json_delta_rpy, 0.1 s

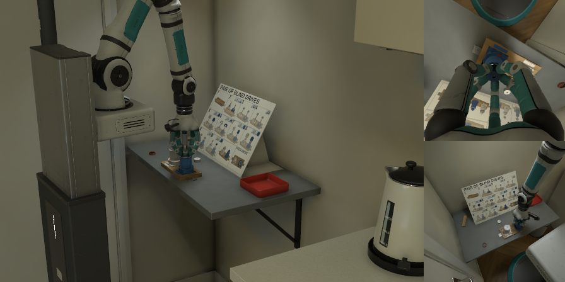R 371 54 94, 0 0 -100, 54 84 0, 21, tips 0 -19 147, 18 -5 146, 11 14 146, -10 16 146, -19 -6 146. Base. Camera -678 -1673 792, 53 79 -31, 83 -56 -1

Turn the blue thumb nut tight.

{"arm": {"position": {"x": 0.0, "y": -1.1, "z": 0.0}, "rotation": {"roll": -0.1, "pitch": 0.0, "yaw": -11.2}, "grip": 0.04}}
